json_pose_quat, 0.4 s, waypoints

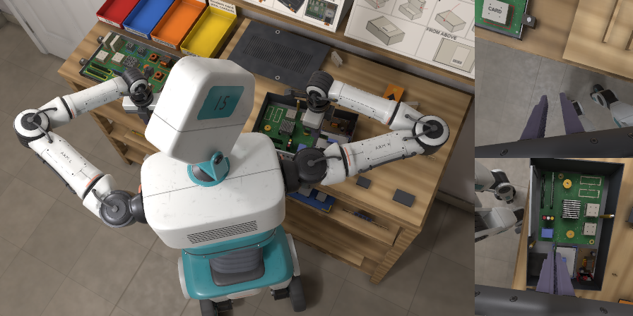R 264 -327 125, 0 -1 -100, 82 -57 0, 3. L 421 170 107, 0 0 -100, -25 -97 0, 26. Base. Camera -433 -78 1448, 45 1 -89, -18 -98 -10
{"right": {"position": [0.264, -0.327, 0.125], "rotation": [0.002, 0.886, 0.464, -0.004], "gripper": 0.003}, "left": {"position": [0.421, 0.170, 0.107], "rotation": [0.000, -0.992, 0.127, 0.002], "gripper": 0.026}, "base": [0.000, 0.000, 0.000]}

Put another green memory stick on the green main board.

{"right": {"position": [0.300, -0.210, 0.095], "rotation": [0.001, 0.870, 0.493, -0.001], "gripper": 0.000}, "left": {"rotation": [0.000, -0.992, 0.127, 0.003]}}
